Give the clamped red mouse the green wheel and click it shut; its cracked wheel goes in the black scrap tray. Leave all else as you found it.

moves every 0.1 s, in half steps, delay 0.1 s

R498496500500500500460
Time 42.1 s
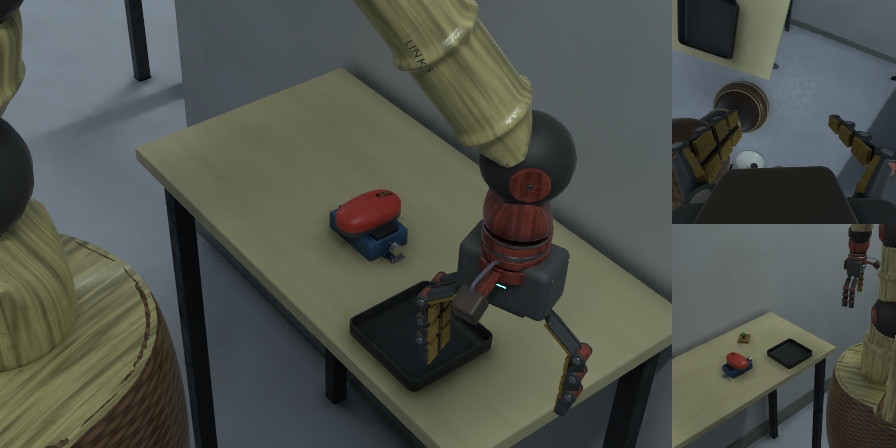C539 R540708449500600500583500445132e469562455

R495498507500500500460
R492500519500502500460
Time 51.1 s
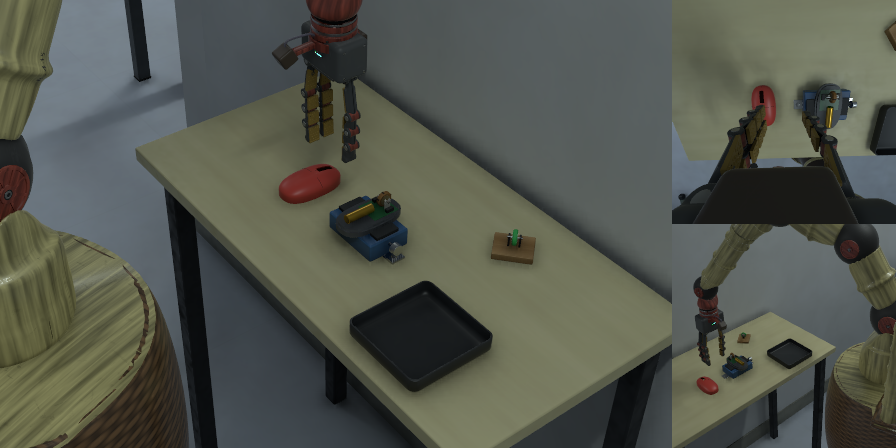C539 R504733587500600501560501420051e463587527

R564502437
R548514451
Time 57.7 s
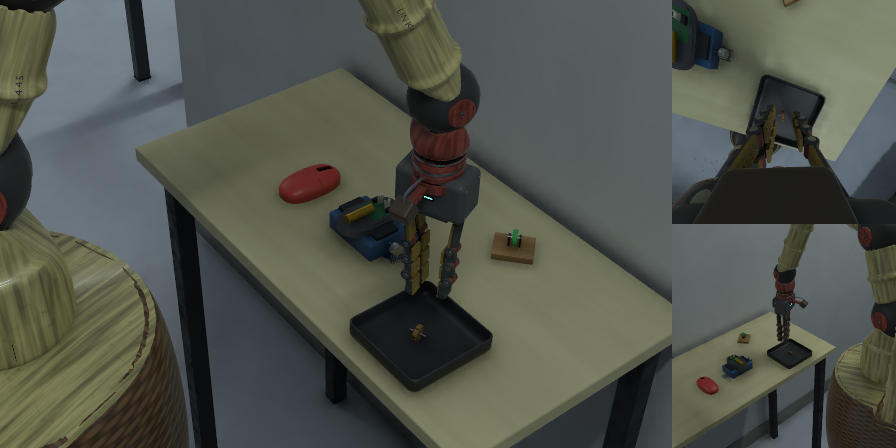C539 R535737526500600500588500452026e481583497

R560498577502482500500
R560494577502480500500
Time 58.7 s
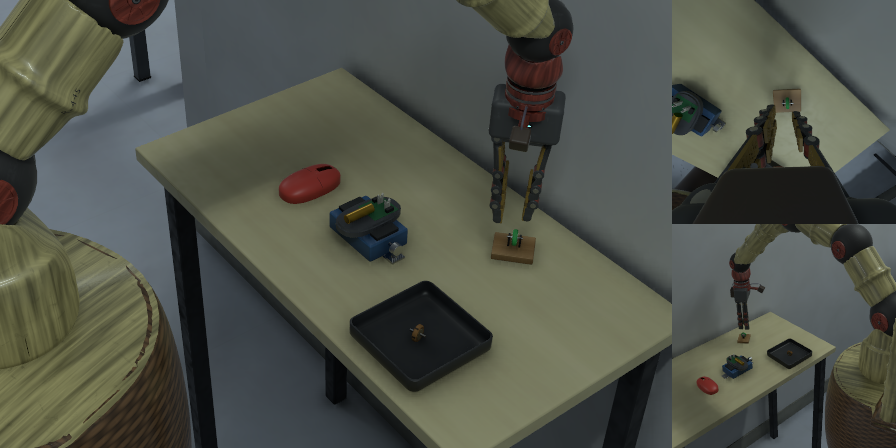C539 R564742561499600500598501480026e495608515

R498510500
hold
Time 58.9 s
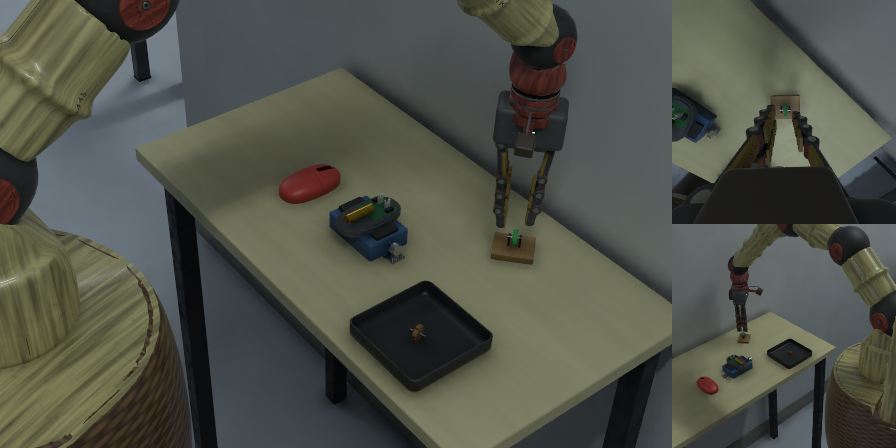C539 R564745562499600500598501480026e495610515

R498494498500500498500
hold
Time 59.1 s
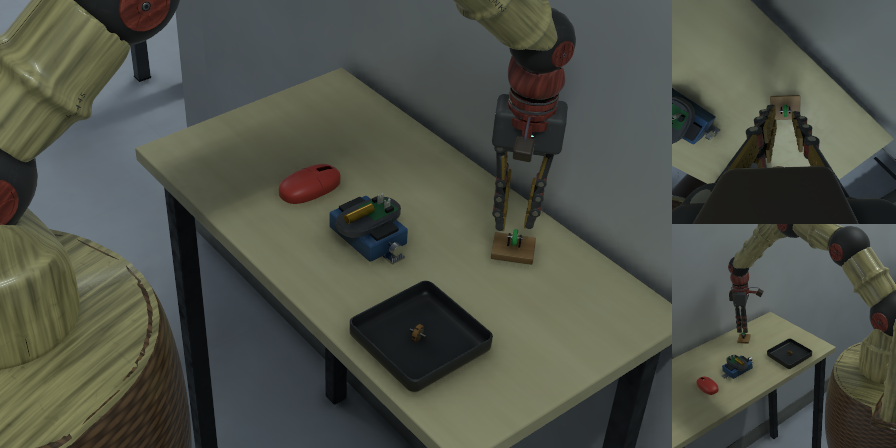C539 R564745562500600500598501480026e495610515

hold
R498504500
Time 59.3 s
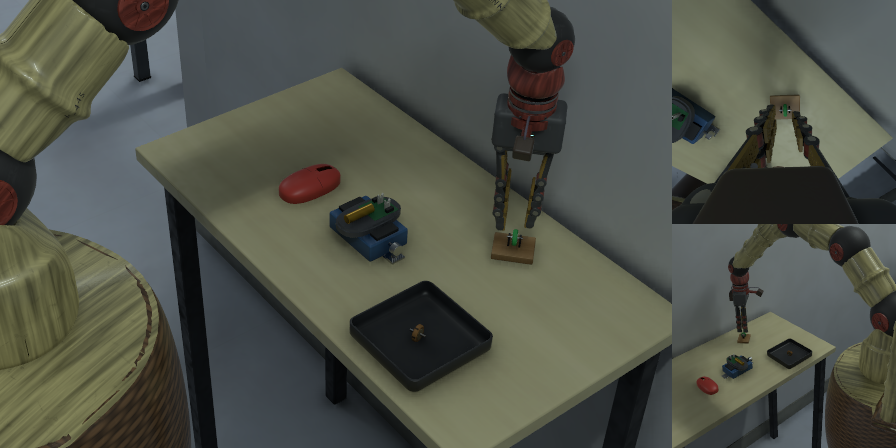C539 R564745561500600500598500480026e495610515

R500510500
R500518498
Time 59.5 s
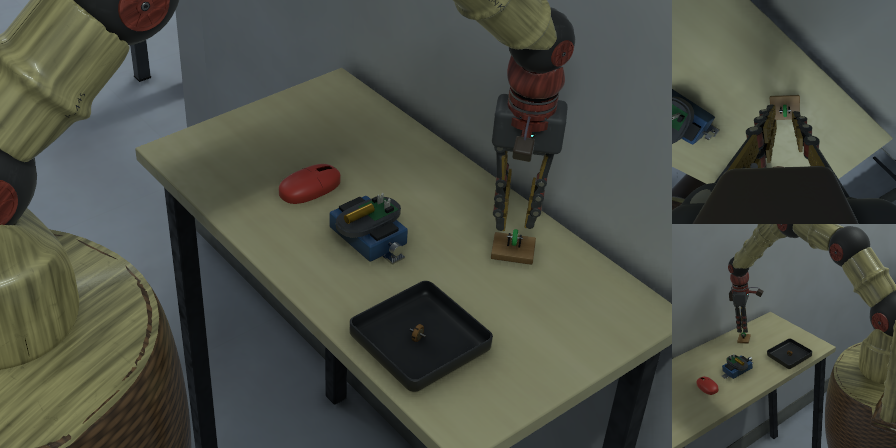C539 R564746562500600500598500480026e496611516

R500520498500502500474
R498518498
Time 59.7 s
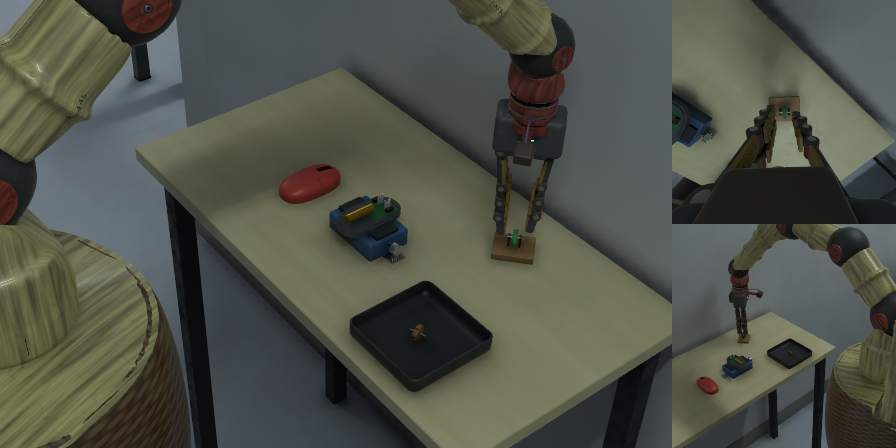C539 R565748561500600500598500480026e497613516

R498510498
hold
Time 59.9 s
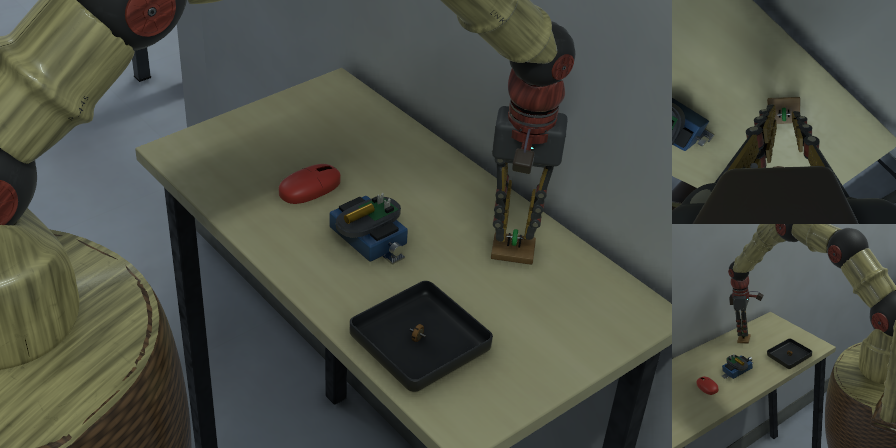C539 R565750562499600500598501479026e497614516

hold
hold
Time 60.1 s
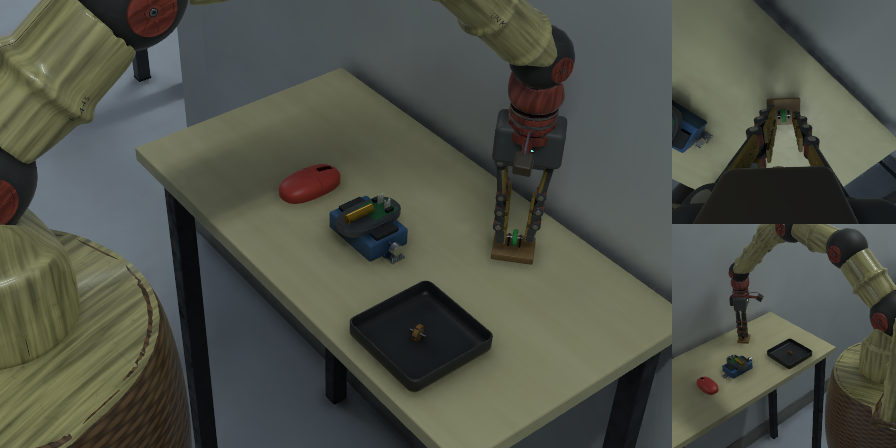C539 R565751561500600500598500479019e497614516

R498496500
hold
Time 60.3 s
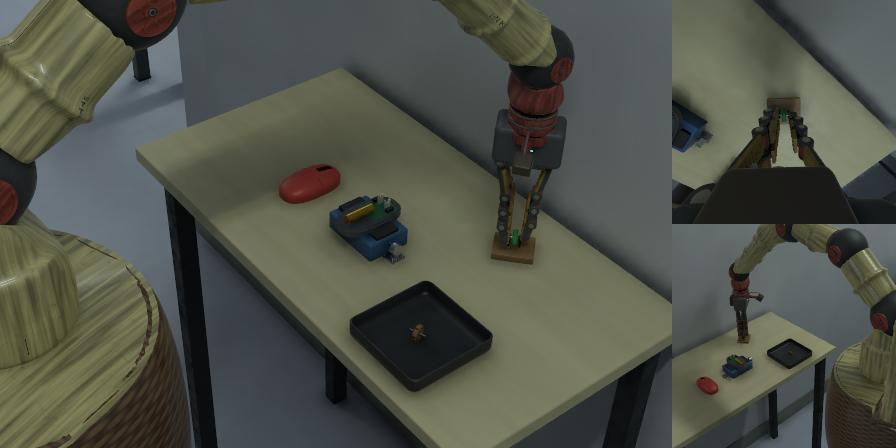C539 R565751561500600500598500479008e497614516

hold
hold
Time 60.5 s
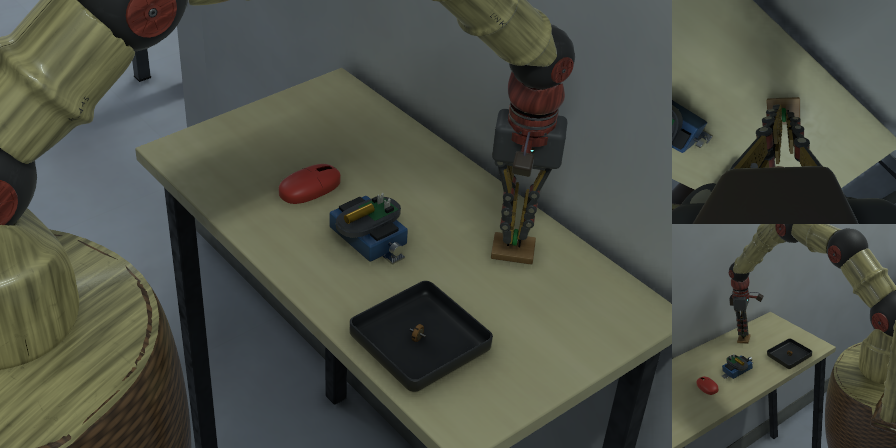C539 R565751561499600500598500479007e497614516

hold
hold
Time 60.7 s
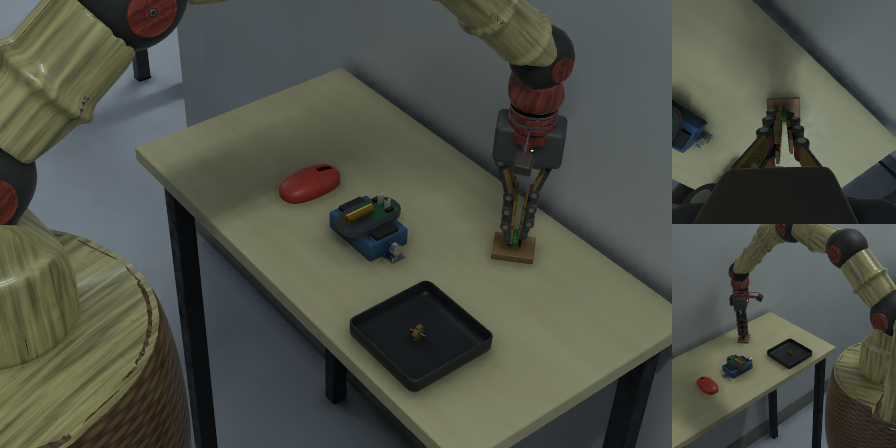C539 R565751561500600500598500479006e497614516

hold
R496496499
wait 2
R496496499
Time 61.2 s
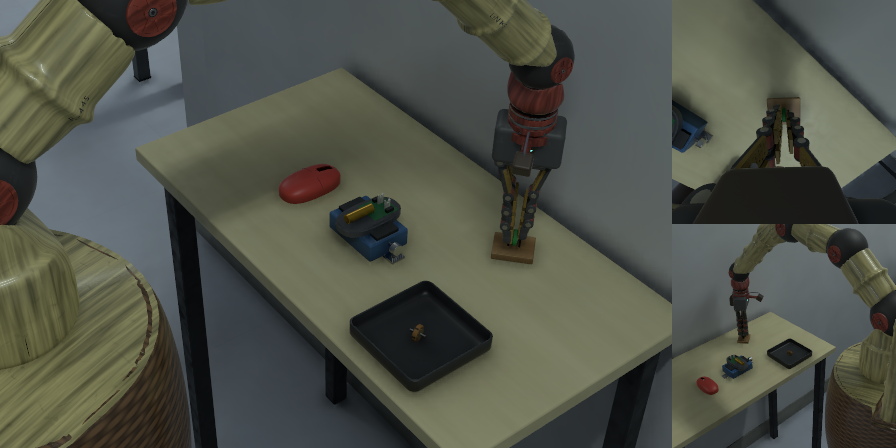C539 R564751561500600500598500479006e497614516

hold
R498494498
R498484498
R498470500
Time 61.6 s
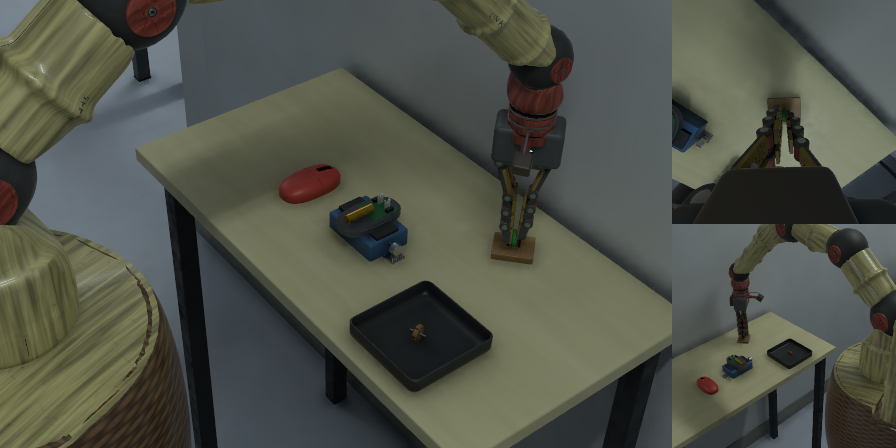C539 R564750561499600500598501479006e497613516

R494446501
R486428502
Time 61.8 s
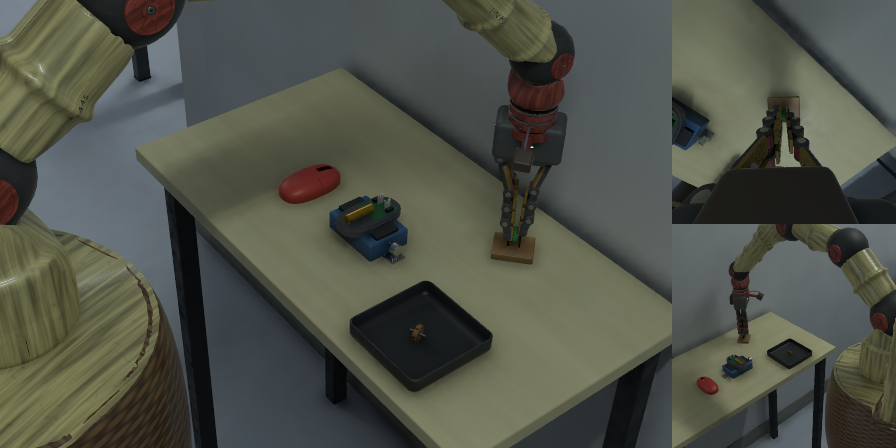C539 R564747561500600500598500479006e495610515

R469430506500508500500
R447448513500520500500
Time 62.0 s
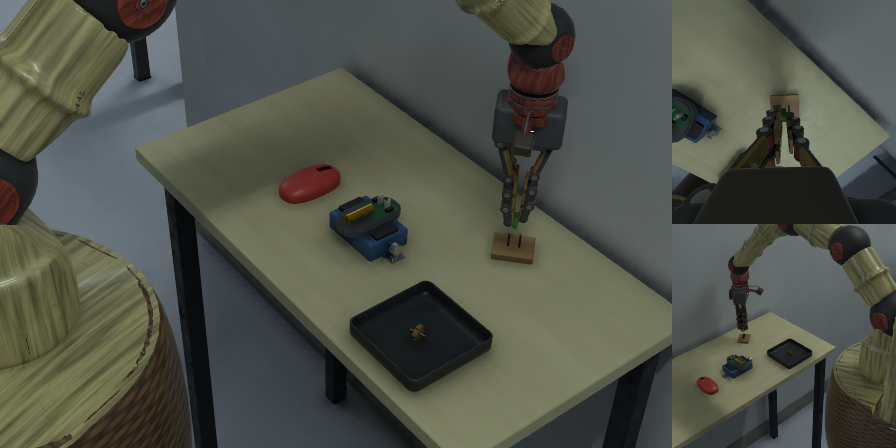C539 R563739562500600500598500478006e492603514

R432472519500528500500
R426488520498532500500
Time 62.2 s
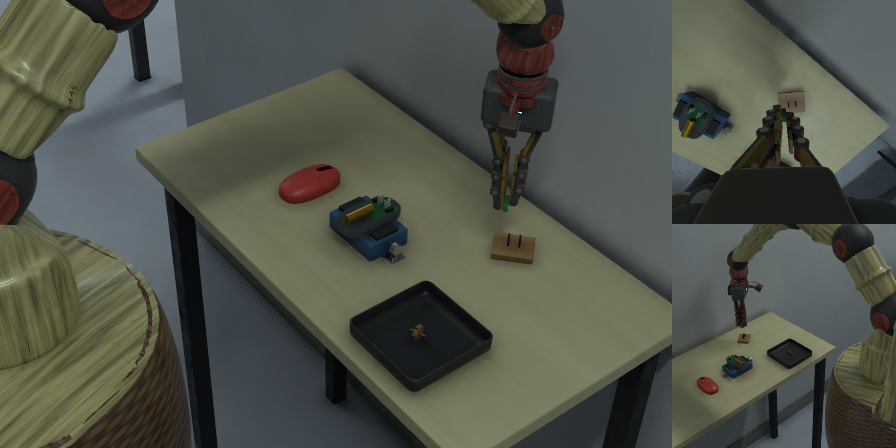C539 R556734564501600501595499469006e488598515

R422496520498536502500
R422496520500536502500
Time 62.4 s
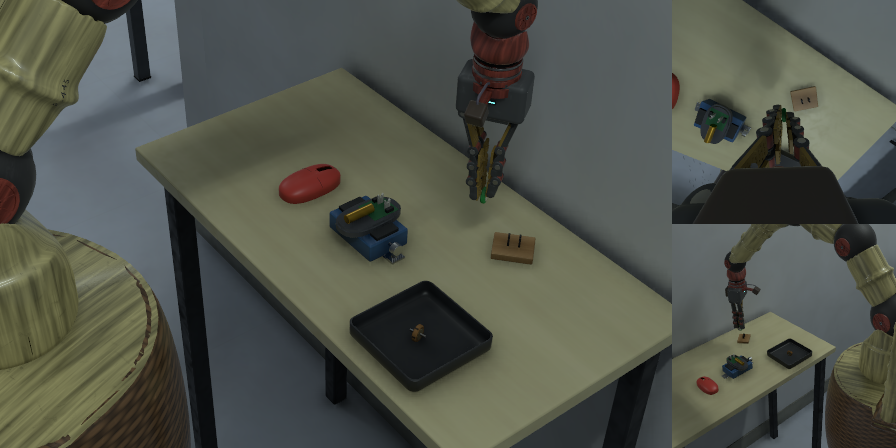C539 R546734567501600500589499454006e484595517

R422496518500534502500
R422496518500534502500
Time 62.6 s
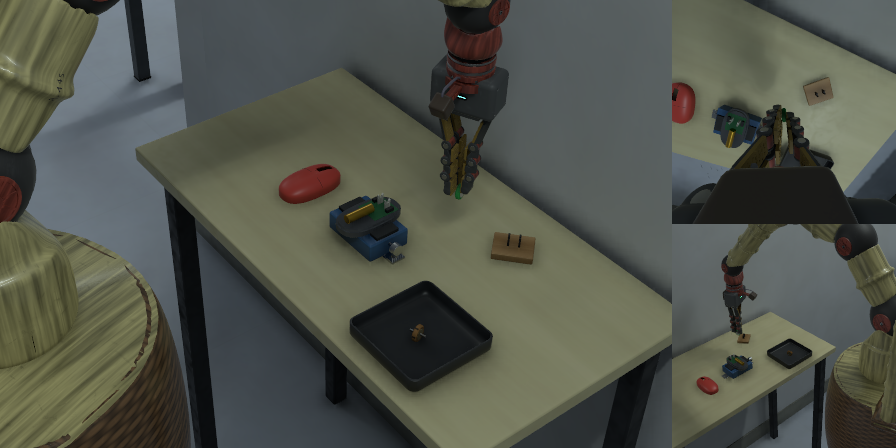C539 R538734569500600500582500443006e479593518

R422496518500536500500
R424496520500536500500
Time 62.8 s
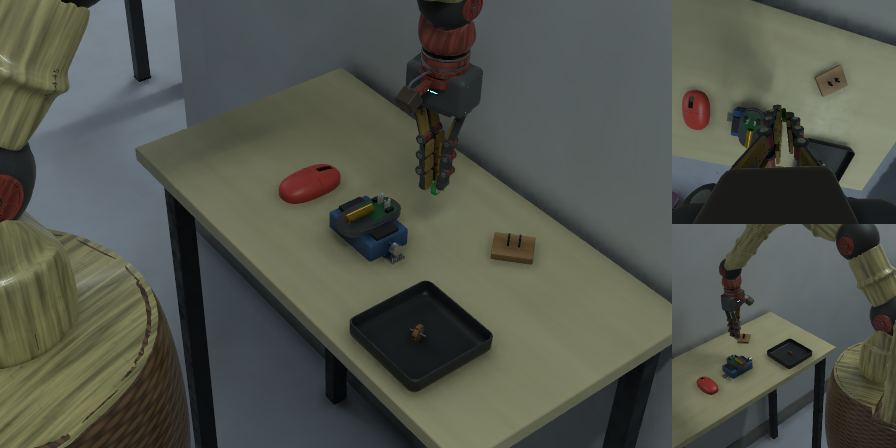C539 R532734570500600500576500435006e475590519

R432502519500530502500
R443510513500524502500
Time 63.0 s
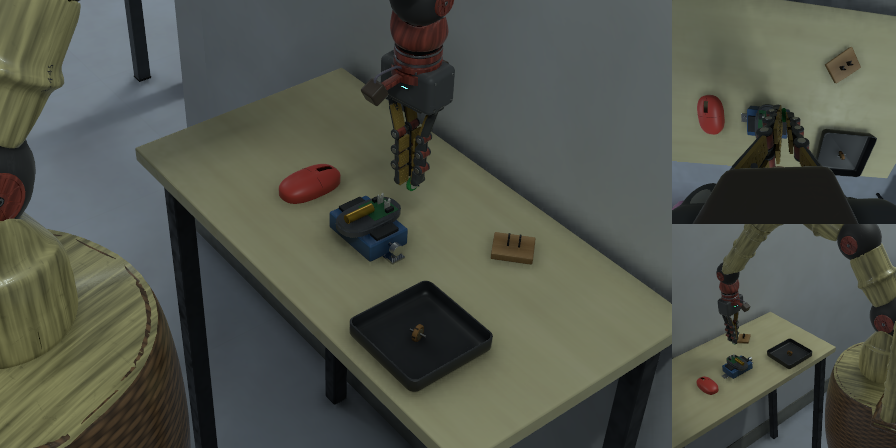C539 R524734573501600500567499425006e471589521

R467516506500516502500
R486518502
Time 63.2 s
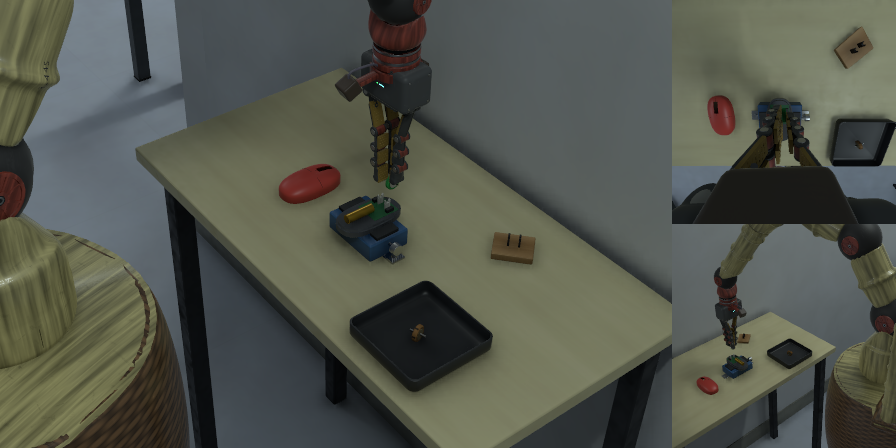C539 R518736574501600499560499420006e470589522

R496512499
R500502498502500500500
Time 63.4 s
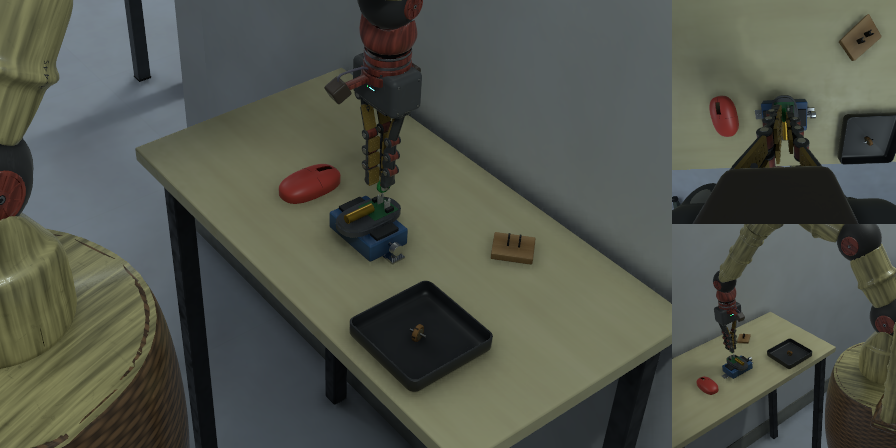C539 R517738575500600499559500419006e470590523

hold
hold
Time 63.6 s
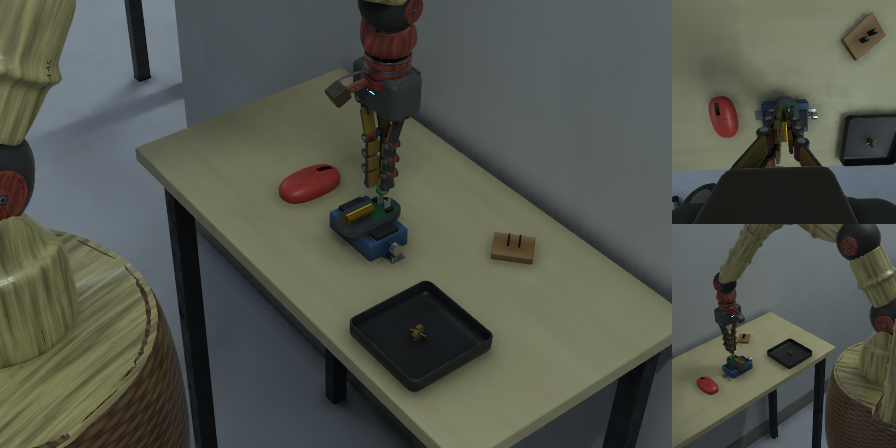C539 R517738575500600500559500419006e470590523

hold
hold
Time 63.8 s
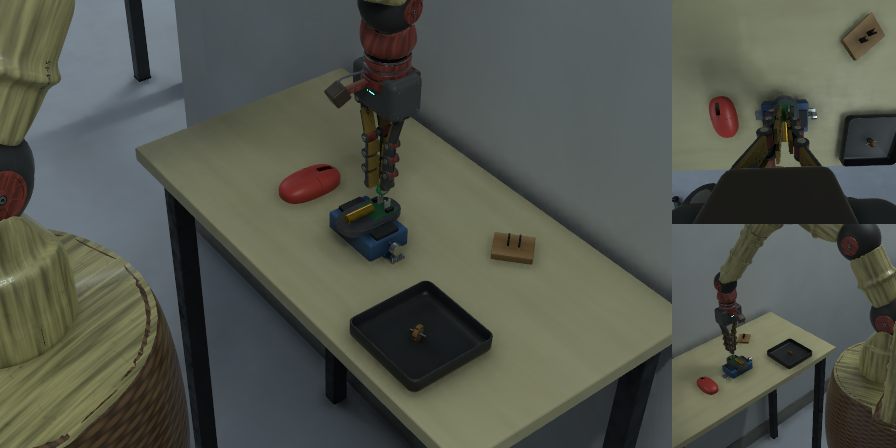C539 R517738575500600500559500419006e470590523

hold
R502498498
hold
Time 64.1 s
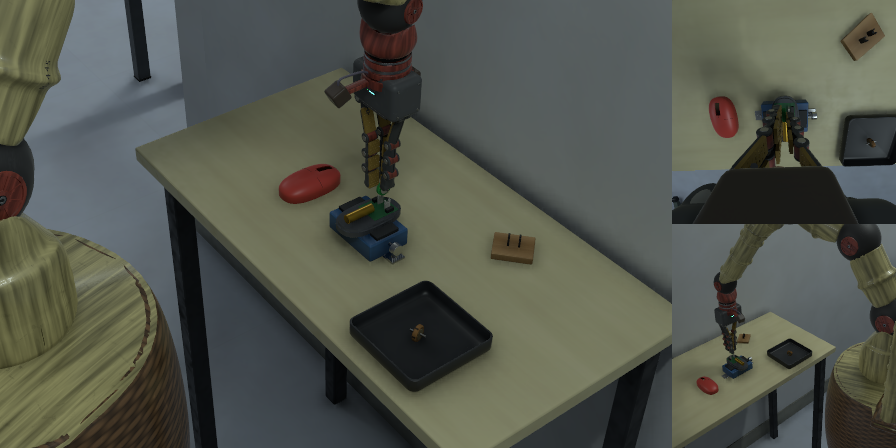C539 R517738575500600500559500419006e470590523

hold
hold
